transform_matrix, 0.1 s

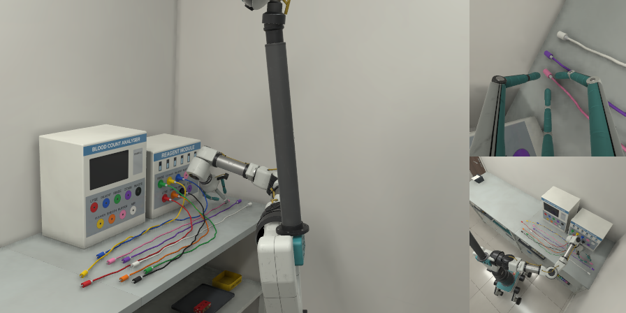R 383 -895 942, -24 -75 -61, 19 58 -79, 38, tips 0 -25 200, 22 13 199, -22 13 200. Base. Camera -3 1280 1660, 15 -96 -23, -98 -17 6
matrix: -0.951 0.193 -0.242 0.383 0.309 0.583 -0.751 -0.895 -0.004 -0.790 -0.614 0.942; gripper: 0.038; thumb: 0.000 -0.025 0.200; index: 0.022 0.013 0.199; middle: -0.022 0.013 0.200
base: 0.000 0.000 0.000

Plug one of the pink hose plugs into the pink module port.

matrix: -0.951 0.192 -0.241 0.383 0.308 0.582 -0.752 -0.896 -0.004 -0.790 -0.613 0.939; thumb: 0.000 -0.026 0.200
